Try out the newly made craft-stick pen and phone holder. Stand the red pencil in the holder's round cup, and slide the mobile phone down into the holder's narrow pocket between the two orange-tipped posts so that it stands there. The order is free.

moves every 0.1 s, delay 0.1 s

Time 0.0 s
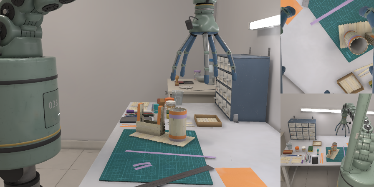C509 R551521475500600500509500600182t500400692i595469692m559581692r441581692l405469692e500434472

hold
R499500502t500506500i494502500m497495500r503495500l506502500
R496501506500499499500t500512500i489504500m493491500r507491500l511504500
R491502514500498498500t500511500i489503500m493491500r507491500l511503500
R485504522499497497500t500508500i490503500m494491500r506491500l510503500
R479506531499496496500t500506500i496501500m498497500r502497500l504501500
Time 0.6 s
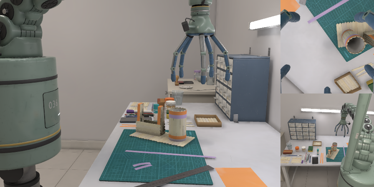C509 R548522479502600500507500600163t500412692i583473692m551571692r449571692l417473692e498431475

R474508536499496496500t500505500i496501500m498497500r502497500l504501500
R470509540498495495500t500499501i493502501m496494501r504494501l507502501
R469509544498495495500t500513503i472509502m482475502r518475502l528509502
R468509546498495495500t500501499i500500499m500500499r500499499l500500499
R468510546498494495500t500510499i491503500m495493500r505493500l509503500
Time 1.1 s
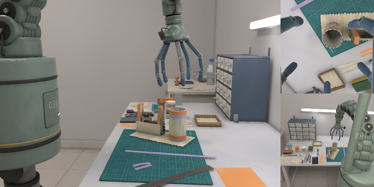C509 R534527499512599499498502600126t500424694i562480694m538553694r462553694l437480694e483420497

R468510545498494494500t500494498i515495498m509513498r491513498l485495498e464499550
R468510545498494494500
R467510545498495495500
R467510546498495495500
R467510546498494494500
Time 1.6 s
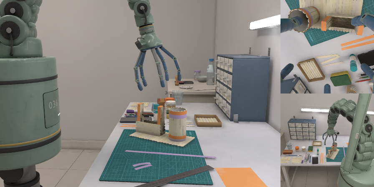C509 R515533526525597498487505599149t500419692i577475692m547565692r453565692l423475692e459419527

R466511545498494495500
R467513545498495495500
R470516543498495495500
R472520541499495496500
R476526538499496496500
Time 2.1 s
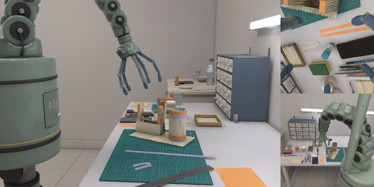C509 R499541549535594498478510597149t500419692i577475692m547565692r453565692l423475691e439426547

R480532534499497496500
R484538531500497497500
R489539526501497498500
R493538520501498499500
R497532515
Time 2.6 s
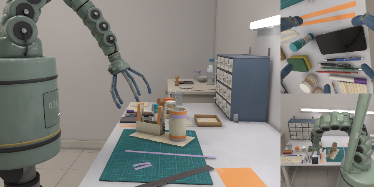C509 R491561564540592498475513596149t500419692i577475692m547565692r453565692l423475691e428446559

R500524511501499500500e506522502
R502516506501499500500e510511502
R503509504e510503502
R502504502e508501502
hold
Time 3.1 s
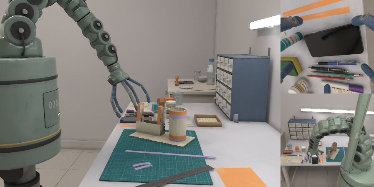C509 R491569567541591499474513596149t500419692i577475692m547565692r453565692l423475691e430453560

hold
R500501500
hold
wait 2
R501501499
hold
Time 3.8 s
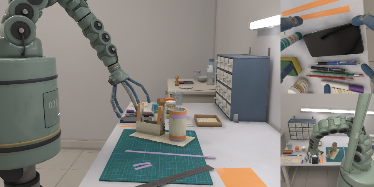C509 R491569568541591499474513596149t500419692i577475692m547565692r453565692l423475691e431453560

R502503499e505500501
R503504498e507499501
R503504498
R503503498
R503504499500499499500
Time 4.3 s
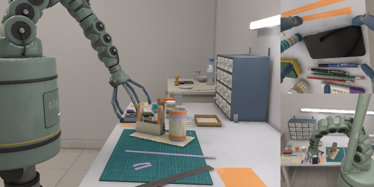C509 R492571567540591499473513596149t500419692i577475692m547565692r453565692l423475691e434454560

R502504499
R502504499e506500502
R501504500e506502502
R499506500
R500505499
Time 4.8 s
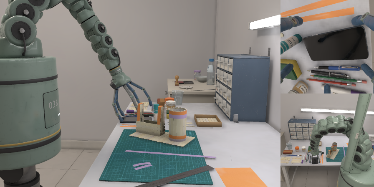C509 R493573566541591499473513595149t500419692i577475692m547565692r453565692l423475691e435455560

R500506500
R500506500
R500505500
R500500500
hold
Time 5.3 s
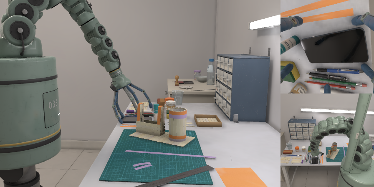C509 R493575566541591499472513595149t500419692i577475691m547565691r453565692l423475691e436458559

hold
hold
hold
hold
R500501500t500505500i497501500m499498500r501498500l503501500
Rt500511500i492503500m495493500r505493500l508503500
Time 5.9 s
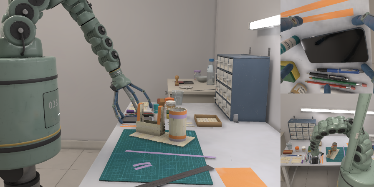C509 R493575566541591499473513595148t500420692i577475691m547565691r453565692l423475691e435458560

R500502500t500513500i488504500m493490500r507490500l511504500
R500502500t500501500i495502501m497496501r503496501l505502501
R500502500t500513500i476508500m486480500r514481500l524508500e504499503
Rt500530498i455515495m472462495r527463495l545514495e505498503
R499501500500500501500t500543494i439520487m462448487r536450487l558519487
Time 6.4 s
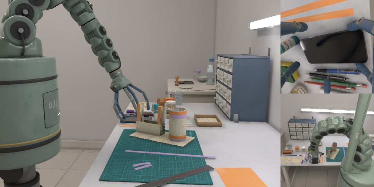C509 R493576566541591499473513595101t500445692i564479692m539554692r472539691l455486691e437458560

Rt500488500i500500499m500500499r488516500l480494500
R498500500i501500500
R494500501
R489500501m499499500
R486500500
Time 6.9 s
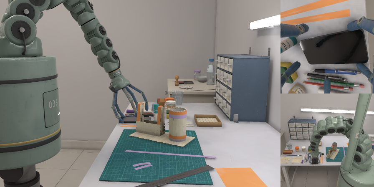C509 R491576566540591500473512595123t500433692i566478691m541557691r461554691l437480691e436457561

R484499500i497501500m498497500
R484499500
R488500500m497496501
R492500500i496501500
Rm497495501
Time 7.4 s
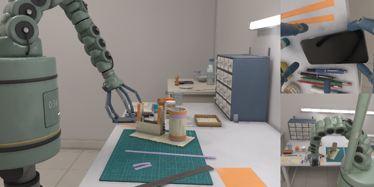C509 R483576566541591500472512595124t500433692i566479691m541557691r460555691l436479691e429456564

Ri495502500
Rm496495500
hold
Rt500496500i498501500m498497500r498503500l497499500
R500499500500501500500t500491500i504499500m502503500r495507500l491497500
Rt500490500i508498500m504505500r494508500l490497500
Ri508497500m504506500
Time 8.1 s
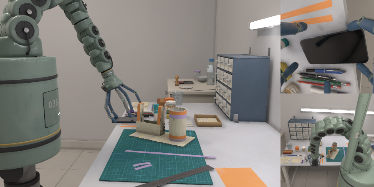C509 R483576566541591499473513595130t500428692i567478691m542557691r458558691l432478691e428456564

Rt500497500m503505500
hold
R500502500
R500503500
R500503500
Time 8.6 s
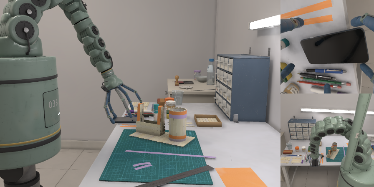C509 R483576566541591499473513596144t500422692i575476691m546563692r454563691l426476691e428457564

hold
hold
hold
R500500501500499500500t500508500i494502500m497496500r504495500l506502500
Rt500514500i489504500m494491500r507491500l511504500
R499500500500499500500i488504500m493491500r507490500l512504500
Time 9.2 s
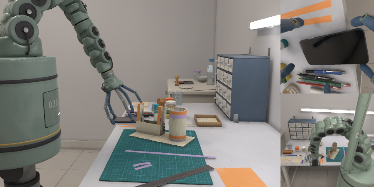C509 R483576567541591499473513595141t500424692i574476691m546563692r455562691l427476691e429457564

R499500500i495502500m494492500r503496500l505502500
Rt500502500i501500500m501501500r502497500l504501500
R500500500t500494500i492503500m496494500r504494500l507502500
Rt500509500i472509499m483477499r516477498l527509498
Rt500527498i450516493m469458493r529461492l546515492
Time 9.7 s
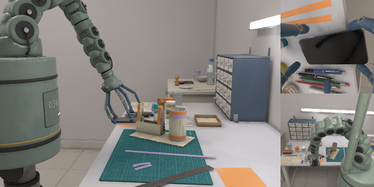C509 R483576567541591500472513595120t500434692i567478691m541557691r463551691l440480691e428457564

Rt500536495i440519488m464450488r530458487l549516487
Rt500490500i496501500m498497500r484521503l474492503
R500498500i496501500m498497500
R499495500m497496500
R499490500i493502500m495493500
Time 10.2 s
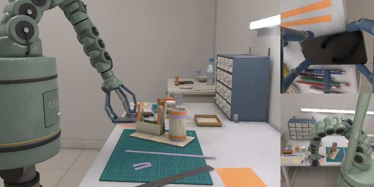C509 R483576567541591500472513595113t500439692i565479691m541556691r466546692l445482692e428456564

R499484500i491503500m494492500
R499476500
R500470500i490503500m493491500
R500464501i489504500m493490500
R501461500i488504500m492489500
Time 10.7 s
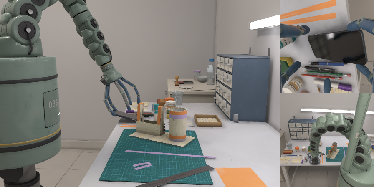C509 R483564567541591500472512595118t500437692i565479691m540556691r463551692l440480692e427443562

R502458500i487504500m492489499
R504458498499499500500i486505500m491488499
R507456495499497501500i485505500m491487499
R511454492498495503500i484505500m490487500
R515452489497492504500i483505500m490486500
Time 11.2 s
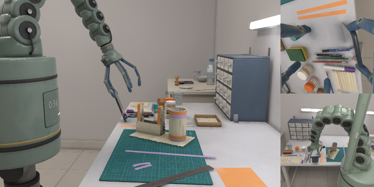C509 R484544566540592501469512594117t500437692i565479691m540555691r463551692l440480692e427427555

R518454485497490504500i482506500
R520458483497489505500i481506500m489485500
R522464483496487506500i481506500e527473466
R525473481496484507500i480506500m488484500e533481466
R525481479495482508500i480507499m488483500
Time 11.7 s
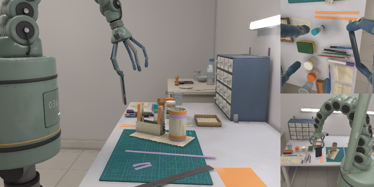C509 R493521558531595503450513586117t500437692i564479691m540555691r463551692l439480692e439407537

R527488478495480509500i479507499m487482500
R527492477495479509500i478507499
R526493475495479509500m486481499
R524495474495479509500i477507499m486480499
R525497474495479509500m485480499
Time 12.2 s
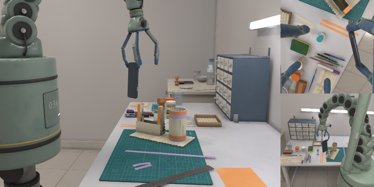C509 R505514546513599503421509560117t500437692i564479691m540555691r463551692l439480692e461404520

R525499473495480508500i476508499m485479499
R521502474495483507500m484478499
R517503478496486505500i475508498
R512504485497491503500i474509498m483477498
R508502491498495501500i473509498
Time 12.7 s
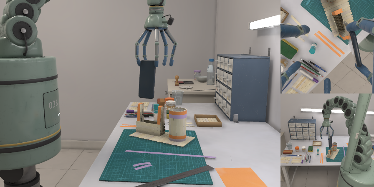C509 R517515531497600497404498528117t500437692i564479691m540554691r463551692l439480692e478413514

R503501496498497501500m483476498
Ri472509498
Ri471509498m482475498
hold
Ri470510497m481474497
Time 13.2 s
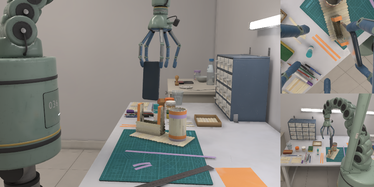C509 R519515529496600495403498525117t500437692i564479691m539554691r463551692l439480692e479413514

R500499500500500500500
Ri469510497m480473497
Ri468510497
R500500500m480472497
Ri467511497
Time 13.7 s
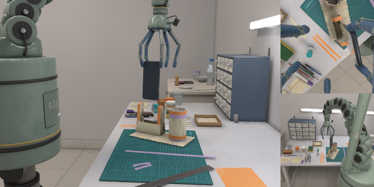C509 R519515529497600495403498525117t500437692i564479691m539554691r463551692l439480692e479413514

Rm479471497
Ri466511496m479471496
Ri465511496m478470496
hold
Ri465512496m478469496
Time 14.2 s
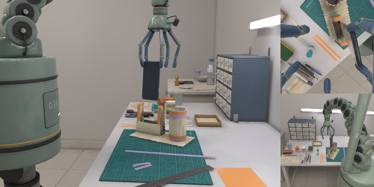C509 R519515529497600495403498525116t500437692i564479691m539554691r463551692l439480692e479413514

Ri464512496
Rm477469496
Ri463512496m477468496
R499500499500500500500
R498501499502500498500
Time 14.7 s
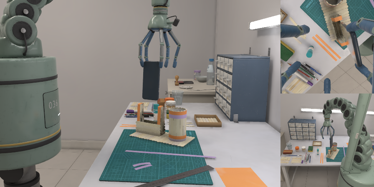C509 R519515529497600495403498525116t500437692i564479691m539554691r463551692l439480692e479413514

R498504499504500497500i462512496m476467496
R498508498504500497500
R498513498503499498500
R498518500502499499500i461513496
R499522500m476466496
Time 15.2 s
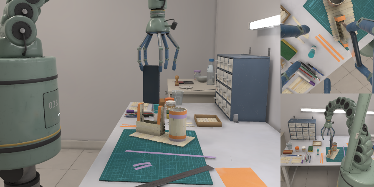C509 R518520529501600501403501524116t500437692i564479691m539554691r463551692l439480692e477414509

R501525500
R499527500i460513496
R499527500i459513495m475466495
R499526499
R498522496
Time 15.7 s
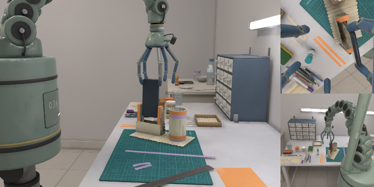C509 R518534529501600501403501524116t500437692i564479691m539554692r463551692l439480692e482422510

R498517495
R497513495
R496510496
R497506497
R499504498
